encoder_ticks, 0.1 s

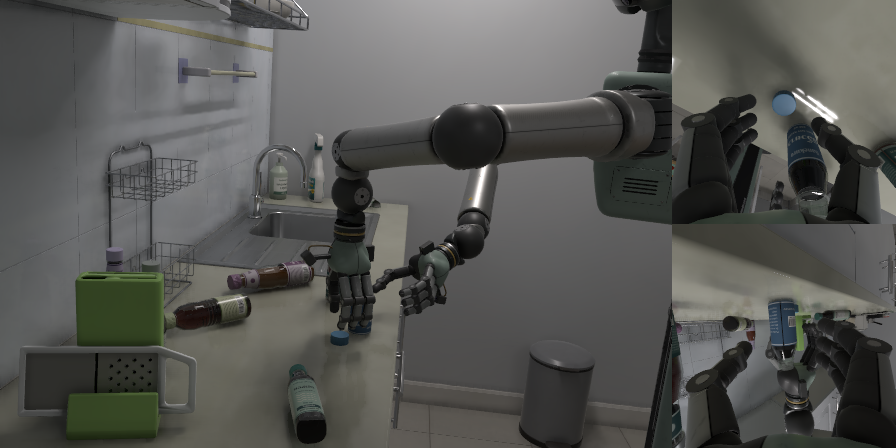R joints 75 10 -127 100 23 -31 -12, 478 224 70, 44 81 -38, -88 48 1, 76, tips 0 -47 145, 23 46 147, 0 46 147, -23 46 147. L joints 84 55 -96 92 -79 -4 -94, 530 357 61, 0 1 -100, 75 -66 -1, 64, tips 0 42 145, 23 -40 147, 0 -40 147, -23 -40 147. Torso joints 820. Base. Camera 97 1441 502, 38 -90 -22, -91 -41 6
2896,2158,605,3182,2315,1691,1914,76,0,-47,145,23,46,147,0,46,147,-23,46,147,3008,2673,951,3098,1145,2002,975,64,0,42,145,23,-40,147,0,-40,147,-23,-40,147,820,0,0,2048

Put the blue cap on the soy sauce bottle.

2896,2158,605,3182,2315,1691,1914,77,0,-47,145,23,46,147,0,46,147,-23,46,147,3005,2672,950,3094,1150,2000,973,59,0,38,145,23,-36,147,0,-36,147,-23,-36,147,820,0,0,2048
